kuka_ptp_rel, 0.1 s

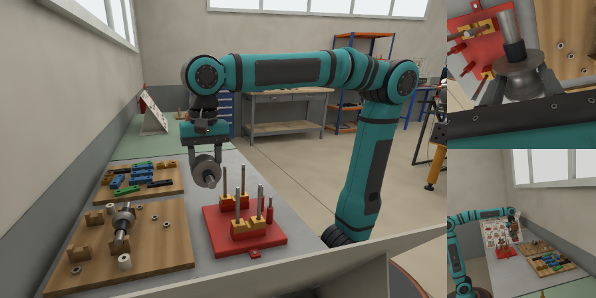R joints -4 -7 99 0 88 94, 581 32 1040, 0 0 -100, 100 0 0, 50. Base. Camera 667 551 1282, -23 -91 -34, -97 25 -1

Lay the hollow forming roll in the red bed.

PTP_REL {A1 -0.31, A2 -1.81, A3 1.47, A4 0.00, A5 0.36, A6 0.31}
GRIP(40.4)
